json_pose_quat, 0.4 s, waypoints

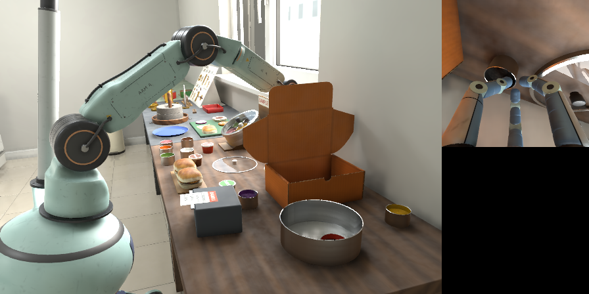R 668 -19 39, 30 -11 -95, 36 93 0, 16, tips 0 -15 146, 14 8 147, -14 8 147. Base. Camera -127 -826 444, 47 83 -30, 86 -51 -5
{"arm": {"position": [0.668, -0.019, 0.039], "rotation": [0.162, 0.181, 0.970, -0.029], "gripper": 0.016, "thumb": [0.000, -0.015, 0.146], "index": [0.014, 0.008, 0.147], "middle": [-0.014, 0.008, 0.147]}, "base": [0.000, 0.000, 0.000]}

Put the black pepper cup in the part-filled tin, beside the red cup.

{"arm": {"position": [0.668, -0.018, 0.037], "rotation": [0.161, 0.181, 0.970, -0.027], "gripper": 0.000, "thumb": [0.000, -0.008, 0.147], "index": [0.006, 0.004, 0.146], "middle": [-0.005, 0.003, 0.147]}, "base": [-0.001, 0.000, 0.000]}
